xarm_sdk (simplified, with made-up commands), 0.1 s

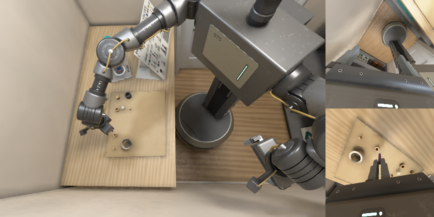R 663 -195 136, 1 0 -100, 18 -98 0, 8. L 305 318 470, -11 -1 -99, -23 -97 3, 110. Base. Camera 530 178 1045, -17 -29 -94, -79 62 -5
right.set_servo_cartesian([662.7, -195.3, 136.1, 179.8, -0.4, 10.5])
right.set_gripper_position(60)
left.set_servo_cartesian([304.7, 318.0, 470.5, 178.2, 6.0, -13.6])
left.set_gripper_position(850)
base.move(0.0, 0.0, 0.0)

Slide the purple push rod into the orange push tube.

right.set_servo_cartesian([635.7, -231.1, 170.0, 180.1, -0.1, 10.5])
right.set_gripper_position(1)
left.set_servo_cartesian([304.3, 317.2, 470.8, 178.3, 5.9, -13.6])
